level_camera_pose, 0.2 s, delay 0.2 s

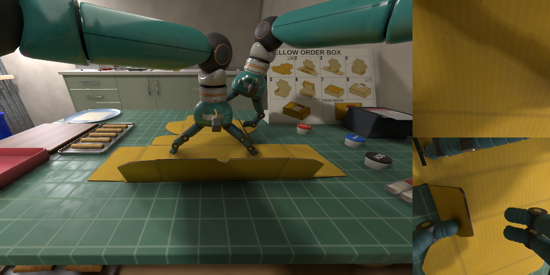R 84 167 446, -28 96 3, -96 -28 7, 49, tips 0 -34 129, 12 32 131, -12 32 131. L 18 221 356, 1 100 5, -100 2 0, 126, tips 0 102 125, 12 -102 128, -12 -102 128. Base. Head 0 26. Camera 217, 0 43 90, 100 0 0
R521542362472596503404472507049t500500500i500500500m500500500 L504555339501600505400502500126t500500500i500500500m500500500 B500500500 E500500

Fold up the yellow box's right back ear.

R520544362474596502404474502047t500502499 L504560338501600504400501501126t500490508i500507506m500501500 E501500
